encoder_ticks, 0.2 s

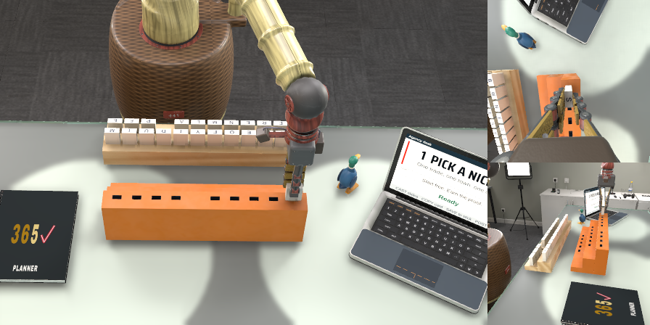R joints -20 37 9 59 0 74 -66, 729 262 177, 0 0 -100, 100 -6 0, 15. Torso joints 319. Camera 1821 -1 1590, -63 9 -77, 8 100 4
1815,2474,2156,2715,2048,2888,1298,15,319

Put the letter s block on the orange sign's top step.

1816,2479,2163,2719,2048,2875,1297,8,319
